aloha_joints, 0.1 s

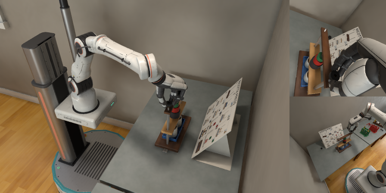R joints 24 24 64 3 106 -118, 646 -115 305, 0 0 -100, 51 86 0, 22, tips 23 46 176, 34 91 178, 9 88 177, -14 61 79, -31 60 72. Torso joints 417. Base. Camera 914 -966 1055, -32 71 -62, 92 38 -4
[0.422, 0.415, 1.125, 0.052, 1.853, -2.051, 0.16, 0.023, 0.046, 0.176, 0.034, 0.091, 0.178, 0.009, 0.088, 0.177, -0.014, 0.061, 0.079, -0.031, 0.060, 0.072, 0.417, 0.000, 0.000, 0.000]

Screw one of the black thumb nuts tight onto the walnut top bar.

[0.422, 0.415, 1.124, 0.052, 1.854, -2.051, 0.05, 0.025, 0.061, 0.172, 0.032, 0.081, 0.176, 0.009, 0.082, 0.175, -0.015, 0.062, 0.079, -0.031, 0.059, 0.072, 0.417, 0.000, 0.000, 0.000]
